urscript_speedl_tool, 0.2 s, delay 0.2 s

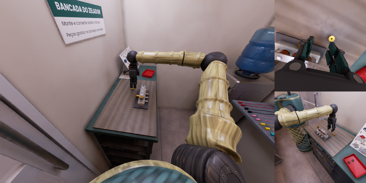R -32 439 664, 0 100 -1, 10 1 100, 48. Head -34 38. Camera 544, 0 62 79, 100 0 0

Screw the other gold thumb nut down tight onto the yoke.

speedl(in_tool([0.001, 0.080, 0.063, 0.00, -0.01, -1.61]), a=5)
rq_move(145)
set_head([0.00, 0.00])
